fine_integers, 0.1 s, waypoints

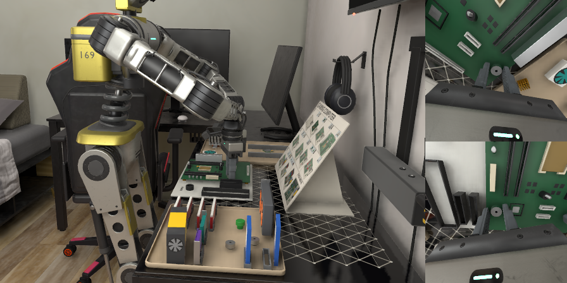R 373 -17 799, 0 0 -100, -27 96 0, 29. L 376 160 798, 0 -1 -100, -51 86 -1, 29. Base. Camera 392 -1267 1228, -6 97 -25, 100 7 2
37294,-1696,79879,-4247,31107,0,2896,37627,16042,79792,-8347,30258,-97,2895,0,0,0

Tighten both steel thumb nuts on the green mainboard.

37276,-1683,79878,-11387,29263,-3,2896,37618,15997,79855,-15197,27494,-84,2895,10,2,-3
